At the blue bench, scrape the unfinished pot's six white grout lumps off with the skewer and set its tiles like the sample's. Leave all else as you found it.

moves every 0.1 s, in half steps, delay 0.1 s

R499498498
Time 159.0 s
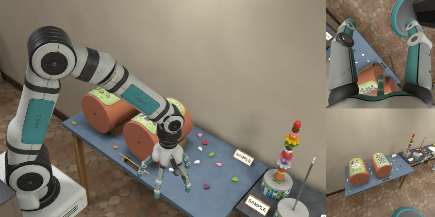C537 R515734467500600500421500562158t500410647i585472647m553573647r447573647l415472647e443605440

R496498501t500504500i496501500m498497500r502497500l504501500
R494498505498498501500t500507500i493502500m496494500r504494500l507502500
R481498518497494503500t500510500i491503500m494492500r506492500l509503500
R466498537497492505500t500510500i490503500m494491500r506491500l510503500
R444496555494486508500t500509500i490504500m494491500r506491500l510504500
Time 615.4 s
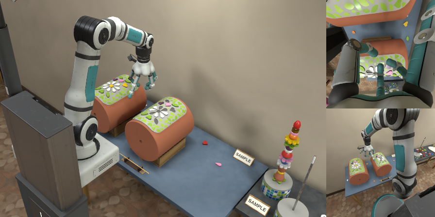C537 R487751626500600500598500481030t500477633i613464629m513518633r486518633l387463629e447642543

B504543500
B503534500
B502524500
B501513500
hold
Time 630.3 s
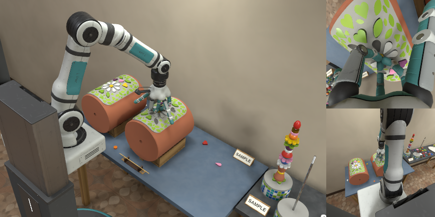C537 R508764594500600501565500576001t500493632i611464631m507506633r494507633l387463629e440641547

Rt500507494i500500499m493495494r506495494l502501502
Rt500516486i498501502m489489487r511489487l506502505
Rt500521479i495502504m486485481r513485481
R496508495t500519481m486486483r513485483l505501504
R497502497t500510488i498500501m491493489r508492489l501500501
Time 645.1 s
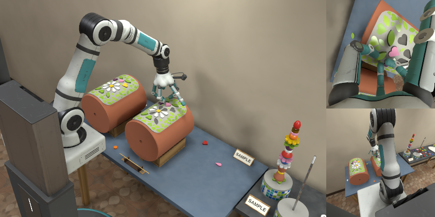C537 R518763616516598485410508457022t500481633i612463630m511515632r489515632l389464631e448648563

hold
hold
R502496499503498500500t500504500m498498500r502497500
R503494500t500505500m497496500r503496500
Rt500505500
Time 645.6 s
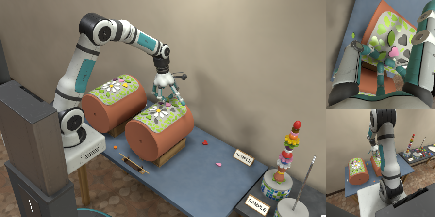C537 R518763616516598486411509456019t500483633i610465632m510514632r489514633l388463629e448648562

R500500497t500505500m497496500r503496500
R502506496t500505500m497496500r503496500
R502510496t500505500m497496500r503496500
R502512496t500505500m497496500r503496500
R502512496t500505500m497496500r503496500
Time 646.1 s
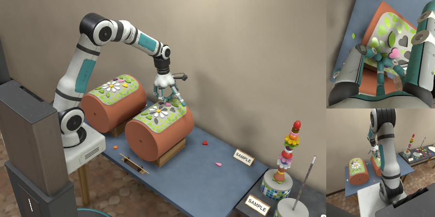C537 R519764616516598486411509456005t500491633i610465632m507508633r493509633l388463629e448648563

R502510496t500505500m496496501r504496501
Rm495496502r504496501
Rt500503497m496498497r503498497
Rt500512489i500499500m491492490r508491490l504501504
Rt500516486m490489487r510489487l505502505
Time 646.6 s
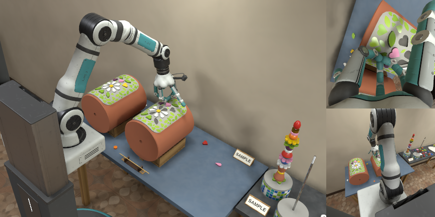C537 R518764616516598487411509456000t500494633i610465632m506505633r494506633l388463629e448648563

R502504496t500507492i501499499m494496493r506495493l504501503
R499496498500504500500t500490499i502500498m503508499r497507499l499500499
R497484505503514500500t500479501i503499497m508514500r491516501l496499496
R493472514507526499500t500481502m508515501r490517501
R490470522510546497500t500485502i504499496m508513502r492512502
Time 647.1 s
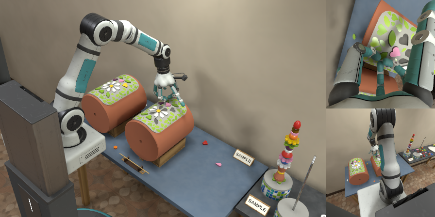C537 R518763617515598487408509462017t500483632i610464632m510512631r490513631l392465633e448648563

R486478527513564497500l497499498
R487484532516574497500
R489486533517578499500l496499496
R489488533516580500500l497499497
R490492535514580501500
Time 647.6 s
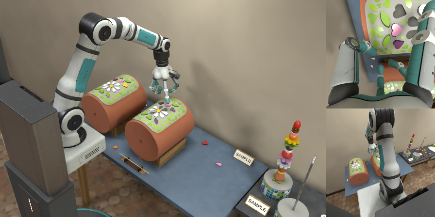C537 R515758626511599491404513525039t500473633i611464631m516522632r484522633l388464630e447648564

R489494533513580503500
R489494533511582501500
R490494532510582502500
R490498532509580505500
R490498532508580506500
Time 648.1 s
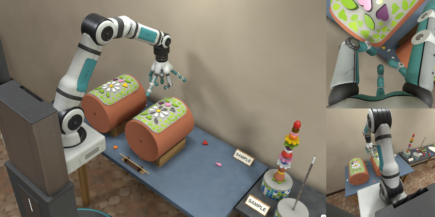C537 R512757635504600496448506585039t500473633i611464631m516522632r484522633l387463629e449650567

R490498532507580505500
R489500530505580506500
R490502532504582507500
R492504530502582509500
R493506529502580509500
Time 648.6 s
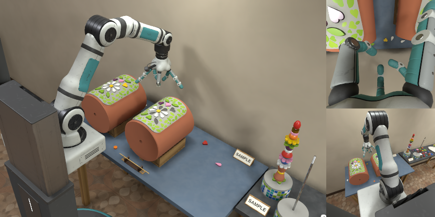C537 R509757645497600500520501598039t500473633i611464631m516522632r484522633l387463629e451654572

R492510528501580510500
R492514528497580513500
R495522528496580514500
R496530527495580512500
R499546524493580514500
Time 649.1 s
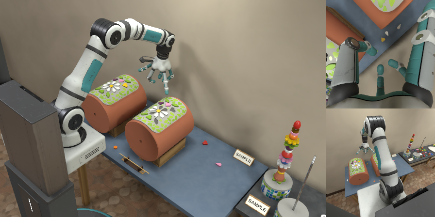C537 R507762653487599503581509558039t500473633i611464631m516522632r484522633l387463629e455659577

R502562524492576512500
R505586522492568509500
R503602519491556505500
R501614510490538498500
R501618504492520491500
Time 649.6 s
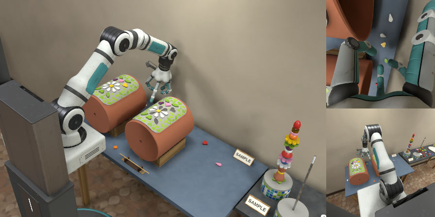C537 R507784659482598504598518499039t500473633i611464631m516522632r484522633l387463629e462671586

R503614495495510488500
R507606486497508487500
R507586481500506487500
R506562482499504490500
R505534488499504493500
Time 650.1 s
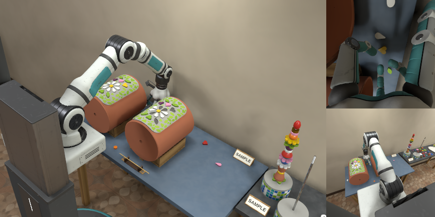C537 R509812657492600501599508489039t500473633i611464631m516522632r484522633l387463629e465684594

R504518492
hold
R500500497502500499500
hold
hold
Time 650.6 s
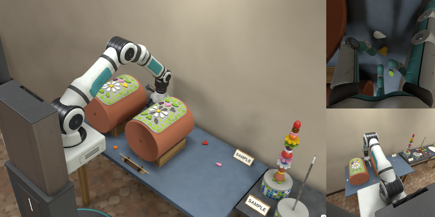C537 R509816656495600501599505488039t500473633i611464631m516522632r484522633l387463629e466686594

R500496497
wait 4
R500498500
R502498499
R502498499500498500500
hold
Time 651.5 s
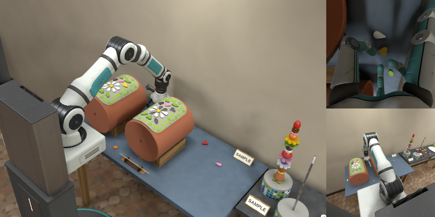C537 R509815656495600501599505488039t500473633i611464631m516522632r484522633l387463629e466686594

hold
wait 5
R503508503t500504500i502499498m498497500r502497500
R504518507500502500500t500505500m497496500r503496500
R501528507t500505500r503496500
R500528503t500505500m497496500r503496500
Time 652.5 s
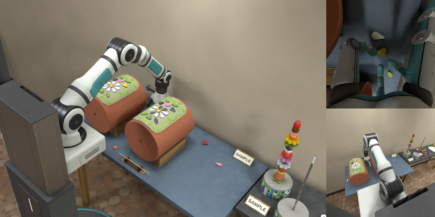C537 R510817657495600501599505488034t500475633i611464631m515521633r485520633l387463629e466688595

R499522498t500504500m497496500r503496500
R499514498t500504500m497496500r503496500
Rt500505500m497496500r503496500
R500502497t500505500m497496500r503496500
Rt500501500m500499500r501499500
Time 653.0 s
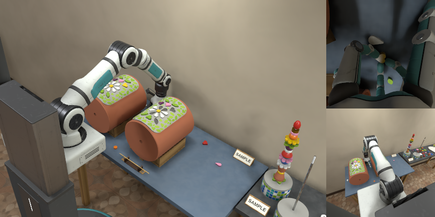C537 R510823658495600501599505488021t500482633i611464631m511515633r489515633l387463629e467692597

Rt500501498m499498498r502498498l501500501
Rt500503497i499500501m498498497r502497497l505502505
Rt500503497i497501503l506502505
Rt500504498i496501503m498497499r502497498l506502505
Ri496501503l504501503
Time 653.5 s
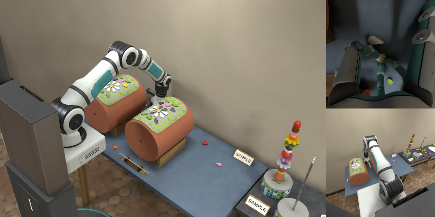C537 R510823658495600501599505488019t500482633i610464632m511514632r490514633l390464632e467692597

Ri497501502l506502504
Ri496502503m497497498l506502504
Ri502500498l498499498
Ri502500498l498499498
Ri502499498
